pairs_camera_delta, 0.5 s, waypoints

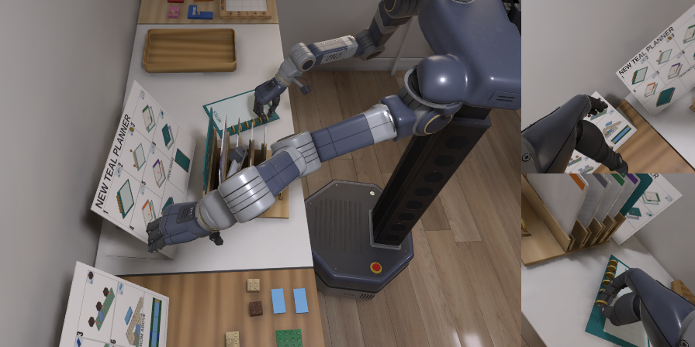R 19 -204 1415, -5 57 82, -93 28 -25, 2, tips 17 37 124, 24 55 125, 9 55 125, -10 43 56, -22 42 51. L -140 123 793, -4 57 82, 99 12 -3, 96, tips 15 12 123, 21 -106 124, 4 -106 125, -13 -107 122, -28 -104 102. Base. Camera 1075, 4 -57 -82

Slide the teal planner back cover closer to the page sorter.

R: position x=+2 y=+2 z=+3 rotation rx=+0.2 ry=+0.6 rz=-0.2 grip=+11 thumb thumb_x=-1 thumb_y=-4 thumb_z=+0 index index_x=+0 index_y=+5 index_z=+0 middle middle_x=-2 middle_y=+9 middle_z=+0 ring ring_x=+0 ring_y=-2 ring_z=+5 little little_x=+1 little_y=-2 little_z=+6 | L: position x=+0 y=+0 z=+0 | base forward=+0 left=+0 turn_left=+0.0
